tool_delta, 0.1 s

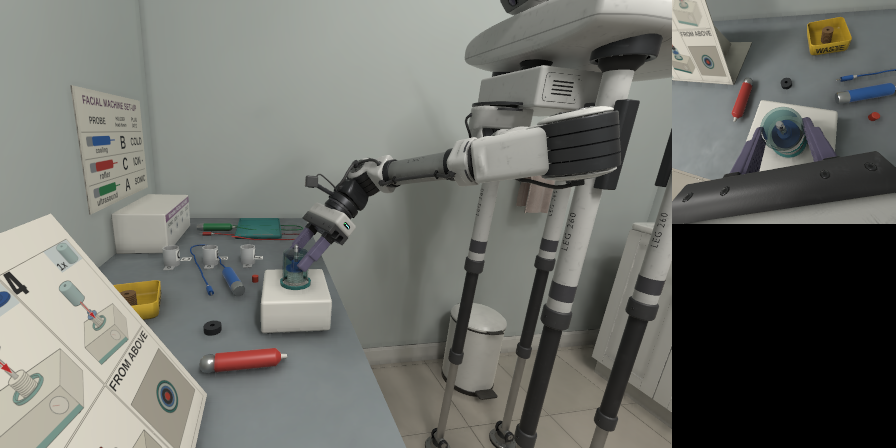R -63 244 616, -59 71 -38, -54 0 84, 51. Base. Camera 367, 1 26 96, 100 -5 0

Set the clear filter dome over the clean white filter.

R496500504500500500490 B500500500
